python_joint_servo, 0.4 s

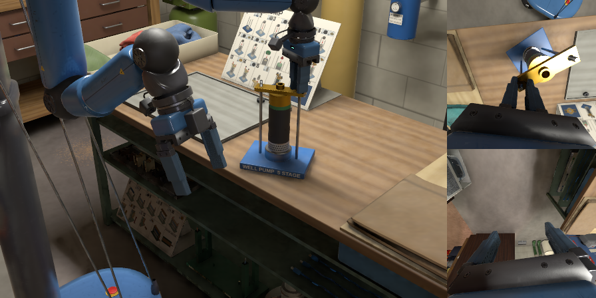R joints 54 -7 133 2 -105 -5, 293 -495 287, 24 -27 -93, 75 66 0, 94. L joints -27 50 41 0 -90 41, 633 -63 239, 0 0 -100, -24 97 0, 20. Torso joints 840. Base. Camera 156 -1302 794, 19 85 -49, 97 -23 -2
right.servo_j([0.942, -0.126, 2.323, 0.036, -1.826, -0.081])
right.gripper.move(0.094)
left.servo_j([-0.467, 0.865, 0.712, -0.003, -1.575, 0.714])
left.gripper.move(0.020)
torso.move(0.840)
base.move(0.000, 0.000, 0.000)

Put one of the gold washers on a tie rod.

right.servo_j([0.941, -0.126, 2.324, 0.036, -1.827, -0.080])
left.servo_j([-0.466, 0.864, 0.714, -0.003, -1.575, 0.713])
left.gripper.move(0.035)
